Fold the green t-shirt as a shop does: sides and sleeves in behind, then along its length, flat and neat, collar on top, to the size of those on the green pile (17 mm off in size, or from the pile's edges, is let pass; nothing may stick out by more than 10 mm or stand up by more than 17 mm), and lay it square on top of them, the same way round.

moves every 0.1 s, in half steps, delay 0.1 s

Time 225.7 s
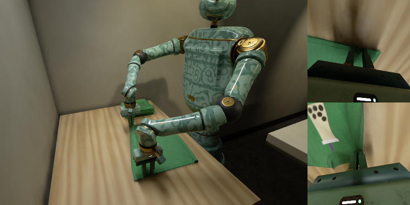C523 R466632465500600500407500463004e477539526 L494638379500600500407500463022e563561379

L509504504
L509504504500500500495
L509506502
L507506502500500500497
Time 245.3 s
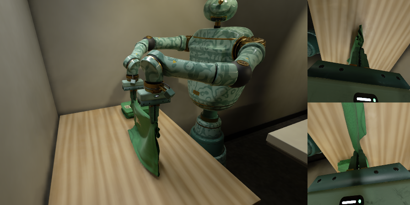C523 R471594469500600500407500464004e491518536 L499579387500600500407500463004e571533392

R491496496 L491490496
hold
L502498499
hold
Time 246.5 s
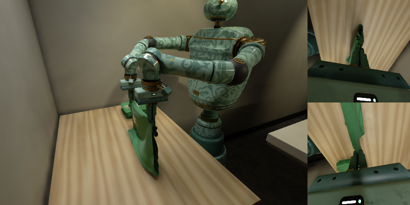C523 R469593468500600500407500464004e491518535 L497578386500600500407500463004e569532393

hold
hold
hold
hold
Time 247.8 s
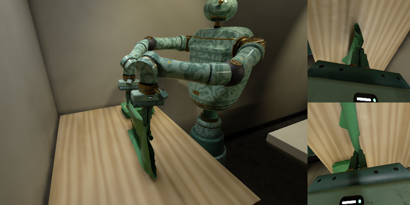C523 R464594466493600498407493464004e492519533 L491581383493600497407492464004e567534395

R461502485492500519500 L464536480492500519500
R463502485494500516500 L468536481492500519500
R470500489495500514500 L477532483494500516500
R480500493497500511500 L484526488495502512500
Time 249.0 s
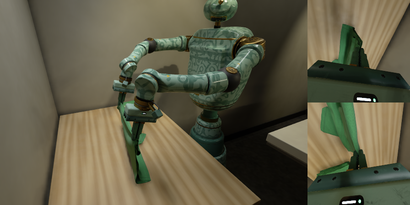C523 R453595462475597491410474465004e493521531 L482592377476597490410474465004e566540398

hold
hold
hold
hold
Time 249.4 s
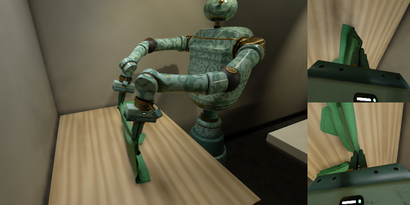C523 R453595462475597491410474465004e493521532 L482592377476597490410474465004e566540398

hold
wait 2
R507492502499500498500 L507494504
R514484507501500498500 L517486508499500498500
R521476509501500498500 L525480510501500498500
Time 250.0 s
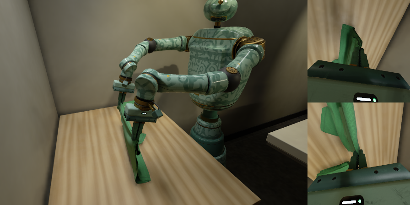C523 R454594462476597491410475465004e492520533 L483591378476597490410474465004e567540396

R528472511501500496500 L532474510501500496500
R535468514501500496500 L537470513503500495500
R537462515503500495500 L541466516503500495500
R541458516502500493500 L546462517502500493500
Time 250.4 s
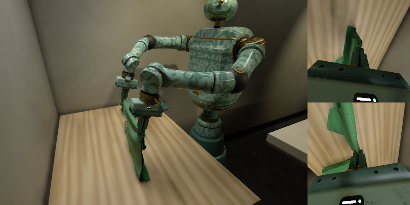C523 R458589464478597491409477465004e491516536 L488587380479597491409477465004e572539393

R542456518502500493500 L548460518502500493500
R544454519502500493500 L551458520504500493500
R544452519504500493500 L553456519504500493500
R546452519504498491500 L552456517504500491500
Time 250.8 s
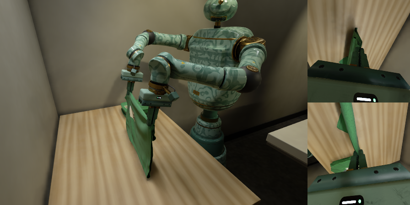C523 R467580468482598493408481465004e490508541 L498579384482598493408481464004e579536388

R546454517502500491500 L550458518504500491500
R542458518502500493500 L546460519502500493500
R538460517502500493500 L544464518502500493500
R535464514 L539466515502500493500
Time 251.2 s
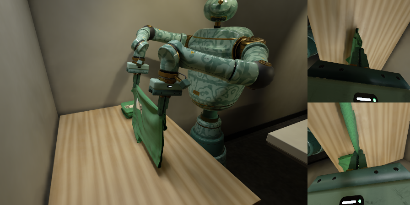C523 R476571471487599495408486464004e490501545 L508571388487599495408486464004e585531383

R530470511503500495500 L532470512502500493500
R523476510 L526476512503500495500
R519482508501500496500 L521482509
R512488505 L514490505
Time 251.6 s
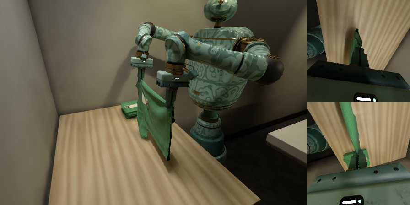C523 R482565474490599496407489464004e491497548 L514565390491599496407490464004e589527381

hold
hold
hold
L500498500499500498500
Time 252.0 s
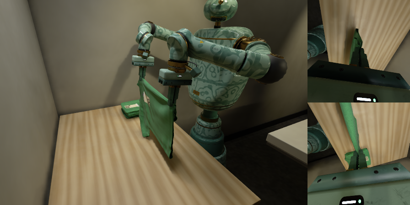C523 R483563475491600496407491464004e491496549 L516563391491600497407490464004e590526381

hold
hold
hold
hold
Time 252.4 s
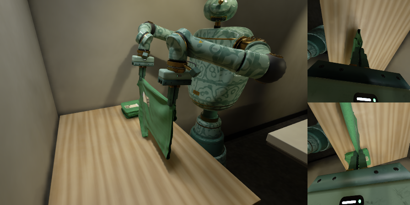C523 R483563474491600496407491464004e491496548 L516563391492600496407491464004e589526381

hold
hold
hold
R491510496501500502500 L491512496499500502500
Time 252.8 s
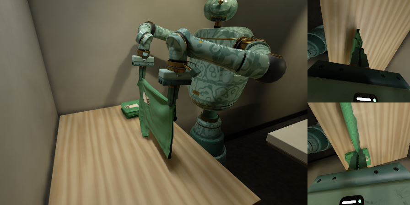C523 R483563474491600496407491464004e491496548 L516563391492600496407491464004e589526381

R480520493499500504500 L478524493499500504500
R470530489500500506500 L468534490500500506500
R466534488498500507500 L463538487498500507500
R463540487496500507500 L459544484496500507500
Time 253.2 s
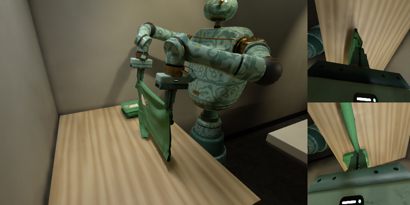C523 R480567473489599496408488464004e491499547 L512568389489599496407489464004e587529382

R462542487496500509500 L454548483496500509500
R457546484496500509500 L450552482496500509500
R454548483496500509500 L449554480496500509500
R454548483496500509500 L447556481497500511500
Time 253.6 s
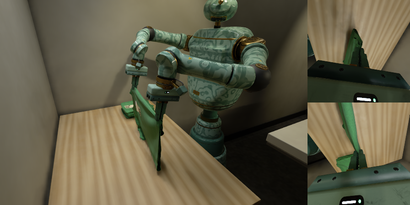C523 R471576470484599494408483464004e490505543 L503578386485599494408483464004e582536386

R454548483497500511500 L447554481495500512500
R457546484497500511500 L450552482494500510500
R459544484497500511500 L452550482494500510500
R462540487496500509500 L454546483496498509500
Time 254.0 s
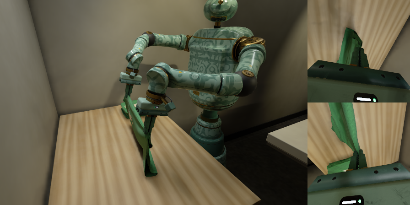C523 R462586466478597492410476464004e490512539 L492590381479597492409477465004e576542391

R466536488496500507500 L459542486496498509500
R468530490498500507500 L466534488496500509500
R475524490498500507500 L473528491
R486514495 L483516492497500505500
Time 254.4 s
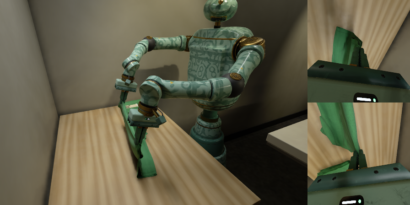C523 R454595463473596490411471465004e492521534 L483599378473596489411471465004e568545398

R496504499
hold
hold
hold
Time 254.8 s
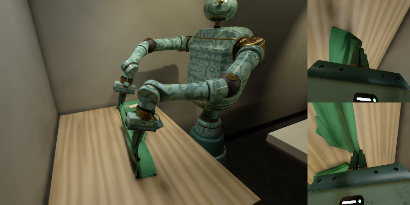C523 R453596462471595489411469465004e492521533 L481601377472595489411470465004e568545398

hold
hold
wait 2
R507486504 L509484504501500498500
R517470508501500498500 L519468508
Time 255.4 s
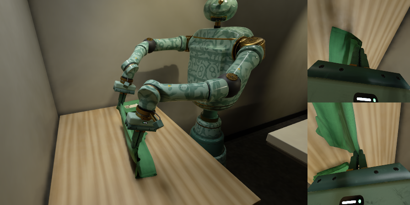C523 R453596462472595489411470465004e492521533 L481601377472595489411470465004e568545398

R528456511503500495500 L527454509501500496500
R534450512502500493500 L534446512502500493500
R539444515504500491500 L539438515504500491500
R544438518503500489500 L544434518505500488500
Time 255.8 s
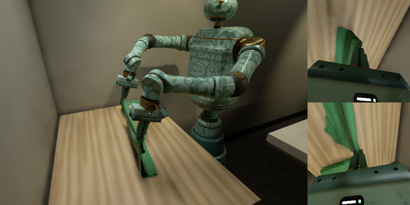C523 R459586465476597491410474464004e490513538 L488590380476597490410474465004e573542393

R553432519503500489500 L551430520505500488500e525462471
R557430522505502488500 L557428522505500488500
R564432523507502486500 L564428523505500486500
R566434524507500486500 L566428524506500484500
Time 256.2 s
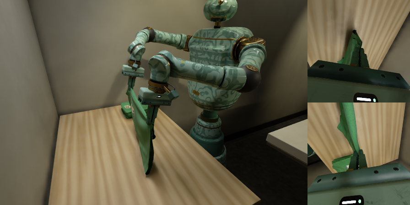C523 R469574469482598493409481464004e490505542 L497577384482598493409481464004e577536388

R568438524505500486500 L569434528506500484500
R569442526504500484500 L571438527506500484500
R571448527506500484500 L571446527506500484500
R571454527507500486500 L571452527506500484500
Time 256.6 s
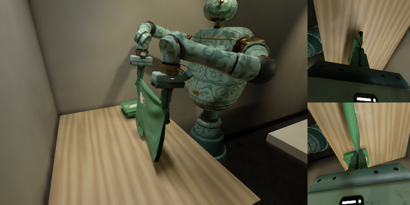C523 R483561474492600497407491464004e491496547 L511564389492600496407491463004e584528383

R569462526507500486500 L571462527507500486500
R566468524505500486500 L569468526507500486500
R562474523505500486500 L562474525507502486500
R557480522505500488500 L557478522505500486500
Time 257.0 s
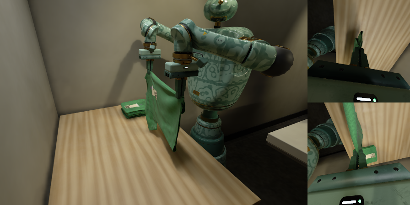C523 R496554479500600500407500464004e492491551 L525556394501600500407501463004e592520380

R551486520503500489500 L551484520503500489500
R543488516504500491500 L546490517504500491500
R537492513502500493500 L537494515504500493500
R527496509502500493500 L528494511504500493500
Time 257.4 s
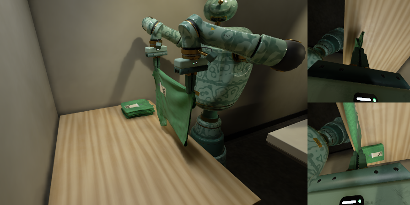C523 R506551483507600503407508464004e493490553 L535553398507600503407508463004e598516379

R516498506 L517496508
hold
L502500501
hold
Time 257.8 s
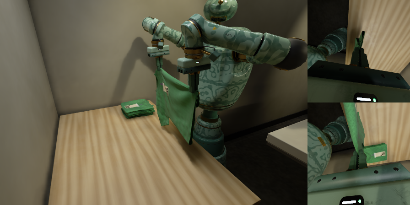C523 R509551484509599504407510464004e493490554 L538553400510599504408511464004e600515378

hold
hold
hold
hold
